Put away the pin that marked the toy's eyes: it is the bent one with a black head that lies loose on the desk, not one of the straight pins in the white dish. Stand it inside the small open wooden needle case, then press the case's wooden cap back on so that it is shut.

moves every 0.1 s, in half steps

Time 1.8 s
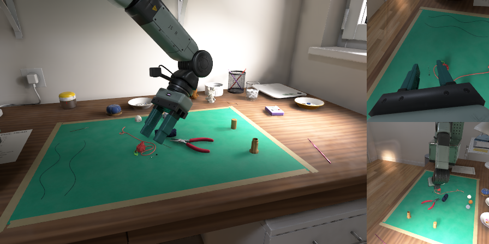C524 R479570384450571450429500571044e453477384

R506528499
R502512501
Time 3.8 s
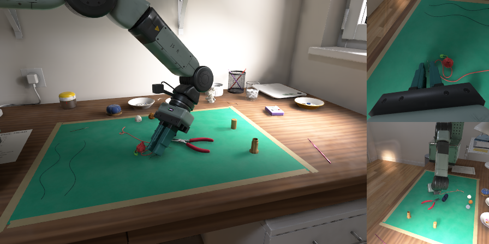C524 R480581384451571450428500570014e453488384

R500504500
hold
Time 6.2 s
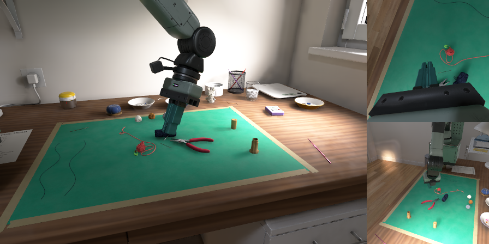C524 R492566385472592471428500570002e452460375

R581474505539500464500
R584482504536500464500
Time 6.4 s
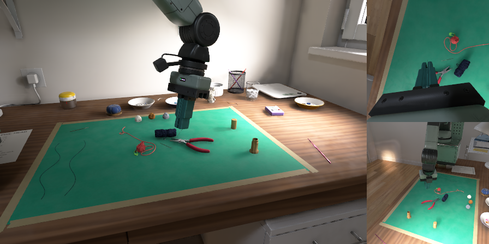C524 R501563386485598485428500570002e453454369

R586488505536500464500
R588492507539500464500
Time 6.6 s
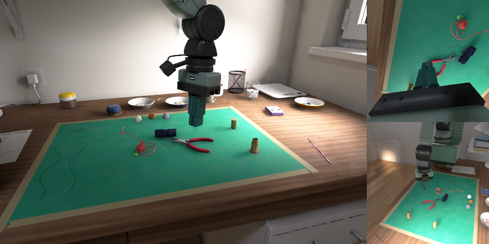C524 R510561386498600498428500570002e453451363

R588496507539500464500
R586500505538500463500
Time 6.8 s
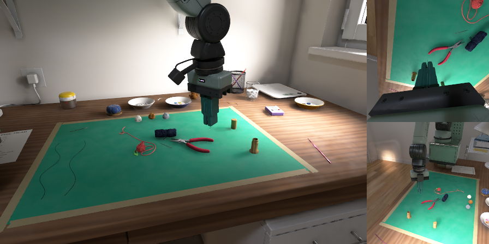C524 R520561387511599512428500570002e455451356

R586506505538500463500
R587510504539500464500
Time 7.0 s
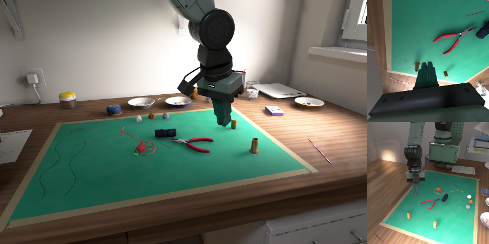C524 R528561388524594524428500570002e457454348

R584512504538500466500
R569514501530500470500
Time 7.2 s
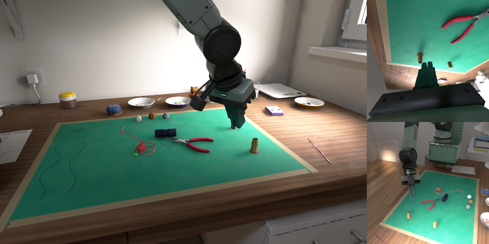C524 R537562388535586536428500569002e460460339

R553516500523500477500
R530514501513500487500
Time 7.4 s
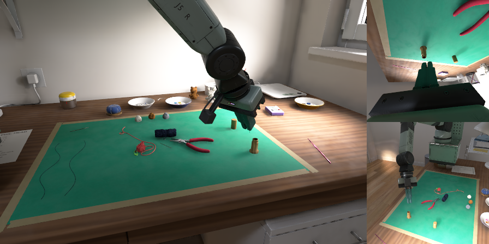C524 R543564388542580543428500569002e461467332

R517510500
R506506502
